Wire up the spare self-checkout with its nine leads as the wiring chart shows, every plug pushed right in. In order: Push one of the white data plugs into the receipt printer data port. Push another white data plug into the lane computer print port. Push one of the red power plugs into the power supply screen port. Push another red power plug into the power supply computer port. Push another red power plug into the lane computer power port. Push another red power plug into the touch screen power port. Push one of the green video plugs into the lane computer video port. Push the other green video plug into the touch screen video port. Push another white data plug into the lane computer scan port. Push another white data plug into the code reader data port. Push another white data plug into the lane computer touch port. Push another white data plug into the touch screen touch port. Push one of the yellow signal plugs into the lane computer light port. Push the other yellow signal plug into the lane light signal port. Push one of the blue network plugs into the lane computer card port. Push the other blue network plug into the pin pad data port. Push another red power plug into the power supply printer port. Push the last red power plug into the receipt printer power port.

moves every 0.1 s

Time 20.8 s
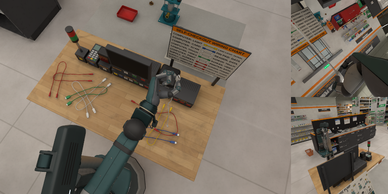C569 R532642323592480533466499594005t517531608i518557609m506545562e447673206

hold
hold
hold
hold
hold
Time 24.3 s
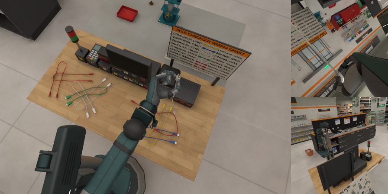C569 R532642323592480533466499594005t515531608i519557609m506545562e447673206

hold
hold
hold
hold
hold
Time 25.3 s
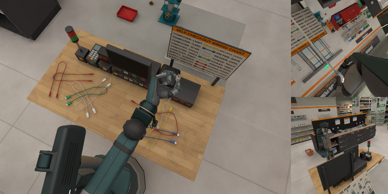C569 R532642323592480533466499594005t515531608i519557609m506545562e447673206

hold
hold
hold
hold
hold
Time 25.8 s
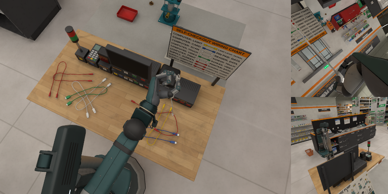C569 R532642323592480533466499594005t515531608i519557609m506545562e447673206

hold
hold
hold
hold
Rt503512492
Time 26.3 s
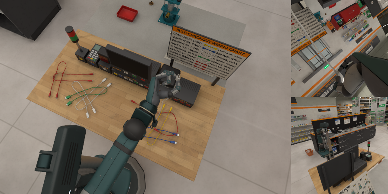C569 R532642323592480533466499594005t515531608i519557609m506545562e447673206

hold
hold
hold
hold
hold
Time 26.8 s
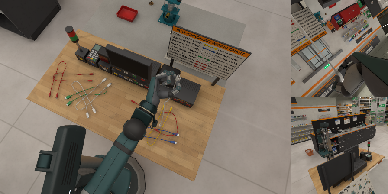C569 R532642323592480533466499594005t517531608i519557609m506545562e447673206

hold
hold
hold
hold
hold
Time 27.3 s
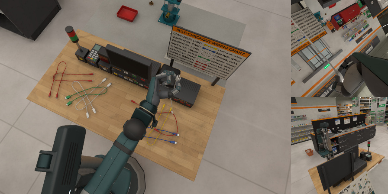C569 R532642323592480533466499594005t517531608i519557609m506545562e447673206

hold
hold
hold
hold
hold
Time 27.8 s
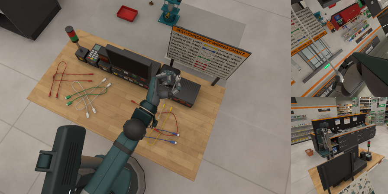C569 R532642323592480533466499594005t517531608i519557609m506545562e447673206

hold
hold
hold
hold
hold
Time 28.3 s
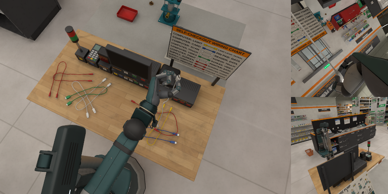C569 R532642323592480533466499594005t517531608i519557609m506545562e447673206

hold
hold
hold
hold
hold
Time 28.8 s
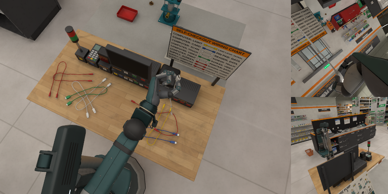C569 R532642323592480533466499594005t517531608i519557609m506545562e447673206

hold
hold
hold
hold
hold
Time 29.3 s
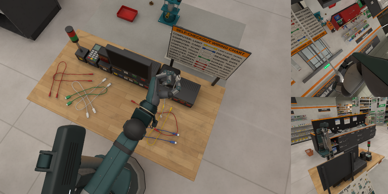C569 R532642323592480533466499594005t517531608i519557609m506545562e447673206

hold
hold
hold
hold
hold
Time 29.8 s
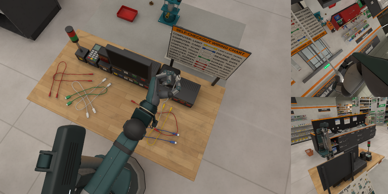C569 R532642323592480533466499594005t517531608i519557609m506545562e447673206

hold
hold
hold
hold
hold
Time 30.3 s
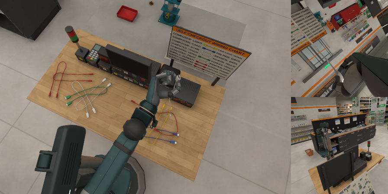C569 R532642323592480533466499594005t517531608i519557609m506545562e447673206

hold
hold
hold
hold
hold
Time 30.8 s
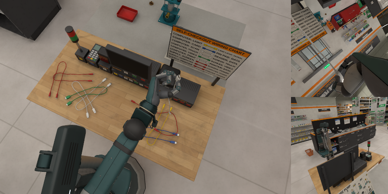C569 R532642323592480533466499594005t517531608i519557609m506545562e447673206

Rt500512493i503481485
hold
hold
hold
hold
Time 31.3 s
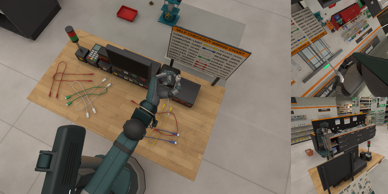C569 R532642323592480533466499594005t517531608i519557609m506545562e447673206

hold
hold
hold
hold
hold
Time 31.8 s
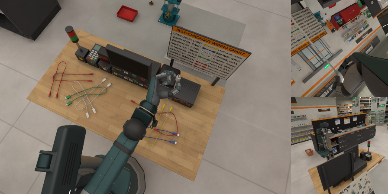C569 R532642323592480533466499594005t517531608i519557609m506545562e447673206

hold
hold
hold
hold
hold
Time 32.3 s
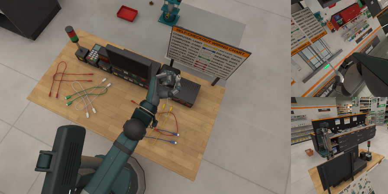C569 R532642323592480533466499594005t517531608i519557609m506545562e447673206

hold
hold
hold
hold
hold
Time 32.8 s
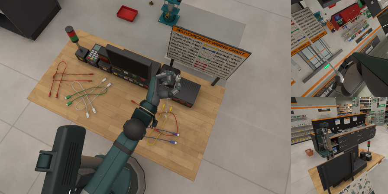C569 R532642323592480533466499594005t517531608i519557609m506545562e447673206

hold
hold
hold
hold
hold
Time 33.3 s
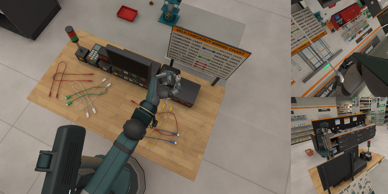C569 R532642323592480533466499594005t517531608i519557609m506545562e447673206

hold
hold
hold
hold
hold
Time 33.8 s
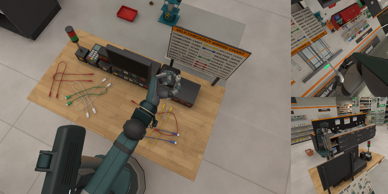C569 R532642323592480533466499594005t517531608i519557609m506545562e447673206

hold
hold
hold
hold
hold
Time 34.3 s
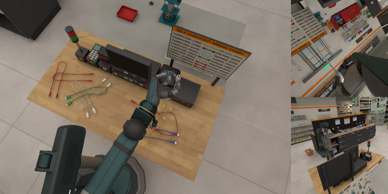C569 R532642323592480533466499594005t517531608i519557609m506545562e447673206

hold
hold
hold
hold
hold
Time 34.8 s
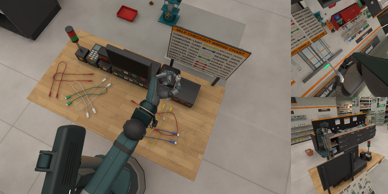C569 R532642323592480533466499594005t517531608i519557609m506545562e447673206

hold
hold
hold
hold
hold
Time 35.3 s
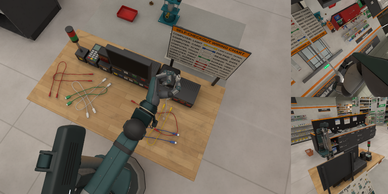C569 R532642323592480533466499594005t517531608i519557609m506545562e447673206

Rt502512493
hold
hold
hold
hold
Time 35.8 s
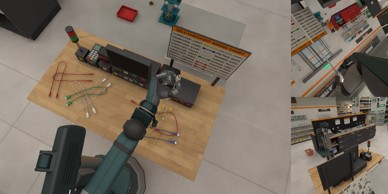C569 R532642323592480533466499594005t517531608i520557609m506545562e447673206

B499500499
B491500497
B478500492
B463500487
R496499501 B451501483
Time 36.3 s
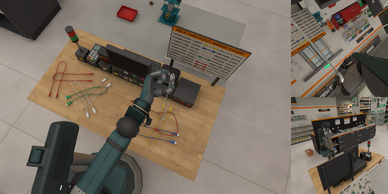C569 R525642325593480531468499595005t517531608i520557609m506545562e440673209

Rt501510494i503483487 B442501480
Rt500505496i502486490 B438501478
R499500500t500502497i502488492 B438501479
Rt499502497 B443501479
B451501483
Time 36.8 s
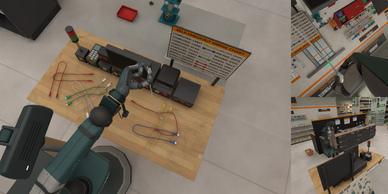C569 R506642331595479524476499597006t518530608i518556608m506545562e412673222

B463501487
B477500493
R502500499 B489500499
B488500503
B477500506
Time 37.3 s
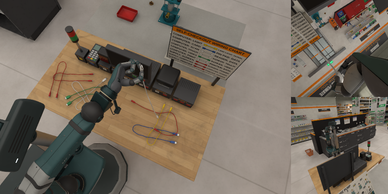C569 R499642334595480522477499597006t518529608i519556608m506545562e402673228

B462500510
B450500513
B441499515
B437499516
B437499515
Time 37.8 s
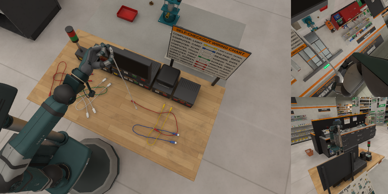C569 R469642354594479527472499596006t518529608i519556608m506545562e379673241

B442499513
B450500512
B461500509
B475500506
hold
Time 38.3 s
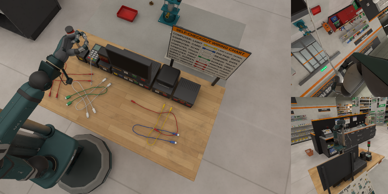C569 R446642367593479530469499595006t518529608i519556608m506545562e359673252

hold
Rt497504497
hold
hold
hold
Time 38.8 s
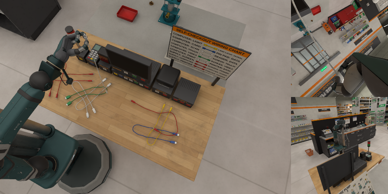C569 R447642366593480530469499595006t516530608i519556608m506545562e359673253

hold
hold
hold
hold
hold
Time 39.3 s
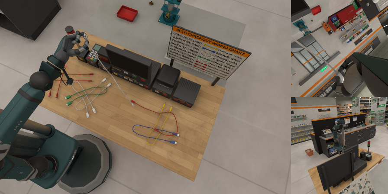C569 R447642366593480530469499595006t516530608i519556608m506545562e359673252

hold
hold
R500500501500500500500
R501501506
R502502513500499499500
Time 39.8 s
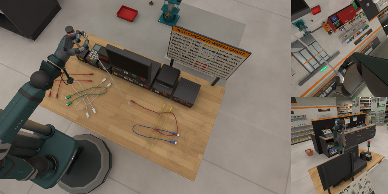C569 R448642368593479530469499595006t516530608i519556608m506545562e359673253

R504504522500498499500
R504505527500498499500
R503505524500498499500
R502503517
R500501508500499499500
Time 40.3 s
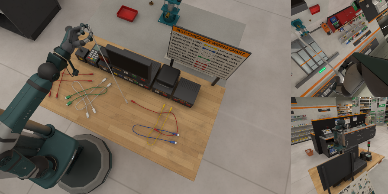C569 R450644378592478533466500594006t516530608i519556608m506545562e364675261

hold
hold
hold
R500500500
hold
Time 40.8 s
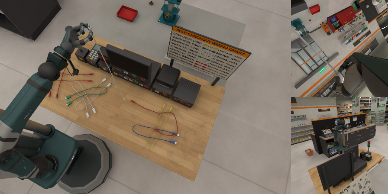C569 R449645379592478533466500594006t516530608i519556608m506545562e364675262

hold
hold
hold
hold
hold
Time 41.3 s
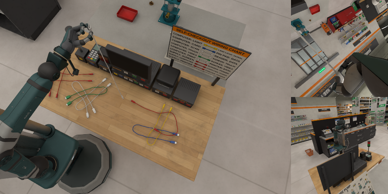C569 R449645379592478533466500594006t516530608i519556608m506545562e364675262

hold
hold
hold
hold
hold
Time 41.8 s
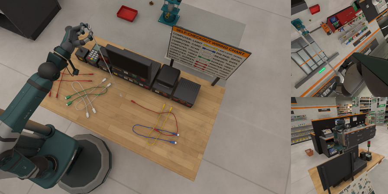C569 R449645379592478533466500594006t516530608i519556608m506545562e364675262

hold
hold
hold
hold
R503507495500501500500
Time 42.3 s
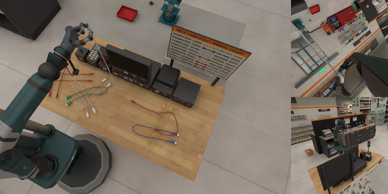C569 R449645379592478533466500594006t516530608i519556608m506545562e364675262

R507514489500502500500
R512523480501504500500
R516530474501505500500t500505496i503488491
R517533468501506500500t500507495i503486490
R517531463502506501500t500509494i503485489
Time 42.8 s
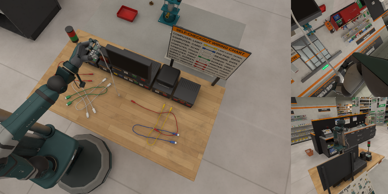C569 R456658366594477525474499596006t517530608i519556608m506545562e361674256

R515527458504507501500t500511494i504483488
R513524456504507501500t500512492i504482486
R513524456504507500500t500513492
R514524456505507500500
R513527457505507501500
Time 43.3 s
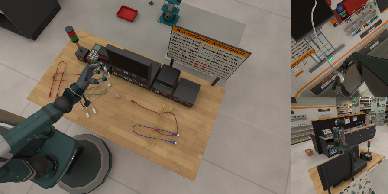C569 R462671345596476512485490598005t517530608i519556608m506545562e354673247

R511530458505507501500
R508534461504506501500
R506538464504506501500
R506541468503505501500
R506543471503505501500
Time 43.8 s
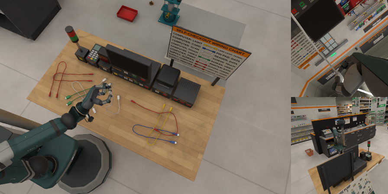C569 R465690326597477502494484598005t517530608i519556608m506545562e350674244

R505545473503505501500
R505545473503505500500
R505544473503505500500
R505544474503505501500
R506543475504505501500
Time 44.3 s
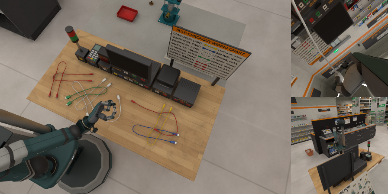C569 R467714313597478493502478598005t517530608i519556608m506545562e355673248

R506541477503504500500
R504532481502504500500
R501521485501503500500
R499510490t499509493i503485489
Rt499504496i503488492m500500499
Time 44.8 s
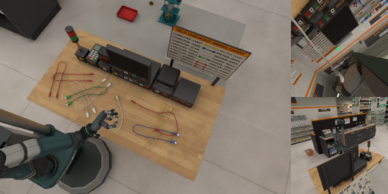C569 R467726306597479488506475597005t517530608i519557608m506545562e364674253

R501500499t499503496i502490493
Ri503489492
Rm500500501
hold
Ri499490494
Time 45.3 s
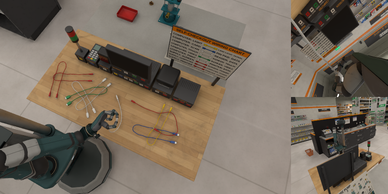C569 R468726306597479488507475597005t516530607i523556607m506545562e364674253

hold
hold
R503503507497500500500
R504506515494499500500
R499511521489498500500
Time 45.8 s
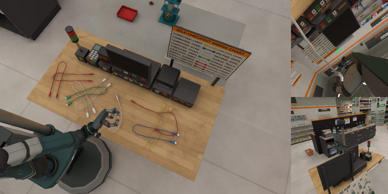C569 R469727310597478490506481598005t516530607i523556607m506545563e365674255

R492514524484498500500
R486515525481497499500
R485515526481496499500t502505497i498489493
R484516525481496499500t502507496i498488492
R484516524481495498500t502509495i500486491
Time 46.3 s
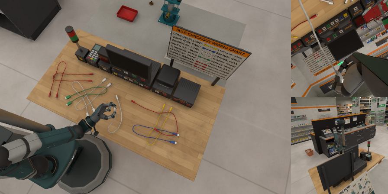C569 R462735322597474503500514599006t518530608i519557608m506545563e365674256

R483517524481495498500t500511493i503484488
R483517524481494499500t500512492i504482487
R482517525482493500500t500513491
R481518525482492500500
R480519525482492501500
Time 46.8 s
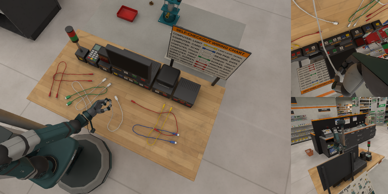C569 R453745335595477523490545589005t518530608i519557608m506545563e365674257

R479519524482491502500
R479519524482491503500
R479520523483491503500
R481522521483492505500
R483523518483492506500
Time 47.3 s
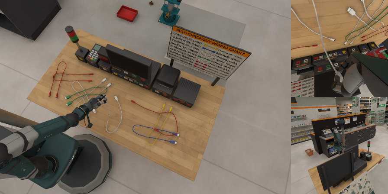C569 R443756347591492542475569568005t518530608i519557608m506545563e364674259

R488523515483494508500
R491525511483496510500
R494526509483497511500
R495526507484498512500
R496526507484499512500
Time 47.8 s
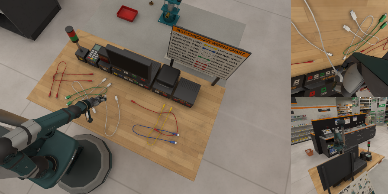C569 R440770352587521545458580544005t518530608i519557608m506545563e367675264

R496526506484499512500
R496526506484499512500t498511492i503483488
R496526506484499512500t498510493i503485490
R496526507484499511500t497505495i502488492m500500499
R496526507484498511500t498503496i502489493
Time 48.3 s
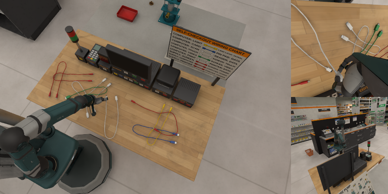C569 R438785355579550536441578520005t517531608i521557608m506545562e374679275

R496527506483498511500i501489493
R496527507484499511500i498490494
R497525513487499509500i496492495m500500501
R497523520490499507500i499490494
R498519525494500505500t501503497
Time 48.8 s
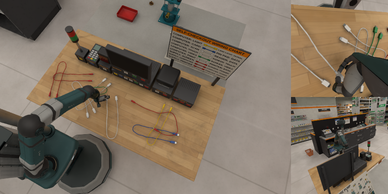C569 R436799361568569524429570500006t515530607i519557608m506545563e382688290

R499515526t501505496i501488492
R500512519t501505497
R500509511t501506496i502488492
R499505504t500504497i498489493
Rt500503497i498490494
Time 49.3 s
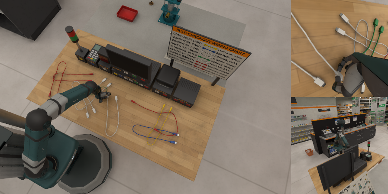C569 R436804368567570523428569500004t516531608i525555608m506545563e385695298

R499500500
Rt502503497
hold
hold
hold
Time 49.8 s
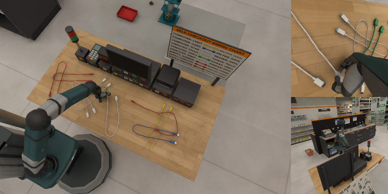C569 R436804368568570523428569500006t518530608i519556608m506545563e385695298

hold
Rt500502499i501493496
Rt500501499i500498499
Rt500498500i500501500
Rt500496500i500504500
Rt499493500i499509500m500500501
